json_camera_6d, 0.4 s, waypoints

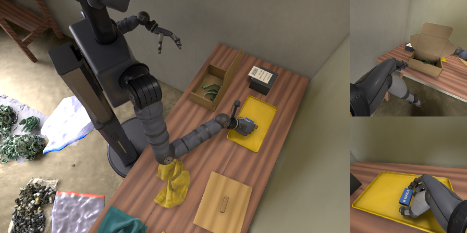R 390 31 1209, 39 -14 91, 83 48 -28, 39, tips 16 9 124, 15 84 125, 7 43 74, -10 41 66, -21 39 59. L -31 -380 1286, 23 94 25, -97 21 8, 96, tips 15 12 123, 21 -106 124, 4 -106 125, -13 -107 122, -28 -105 102. Base. Camera 1915, -3 -46 -89
{"right": {"position": [0.390, 0.031, 1.209], "rotation": [0.402, -0.863, -0.306, 0.829, 0.485, -0.280], "gripper": 0.039, "thumb": [0.016, 0.009, 0.124], "index": [0.015, 0.084, 0.125], "middle": [0.007, 0.043, 0.074], "ring": [-0.010, 0.041, 0.066], "little": [-0.021, 0.039, 0.059]}, "left": {"position": [-0.031, -0.380, 1.286], "rotation": [-0.021, 0.261, -0.965, -0.974, 0.215, 0.079], "gripper": 0.096, "thumb": [0.015, 0.012, 0.123], "index": [0.021, -0.106, 0.124], "middle": [0.004, -0.106, 0.125], "ring": [-0.013, -0.107, 0.122], "little": [-0.028, -0.105, 0.102]}, "base": [0.000, 0.000, 0.000]}

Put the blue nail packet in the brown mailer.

{"right": {"position": [0.391, 0.031, 1.209], "rotation": [0.401, -0.864, -0.305, 0.829, 0.484, -0.281], "gripper": 0.030, "thumb": [0.015, 0.015, 0.124], "index": [0.015, 0.075, 0.125], "middle": [0.007, 0.043, 0.074], "ring": [-0.010, 0.041, 0.066], "little": [-0.021, 0.039, 0.059]}, "left": {"position": [-0.031, -0.380, 1.286], "rotation": [-0.020, 0.261, -0.965, -0.974, 0.214, 0.078], "gripper": 0.096, "thumb": [0.015, 0.012, 0.123], "index": [0.021, -0.106, 0.124], "middle": [0.004, -0.106, 0.125], "ring": [-0.013, -0.107, 0.122], "little": [-0.028, -0.105, 0.102]}, "base": [0.000, 0.000, 0.000]}
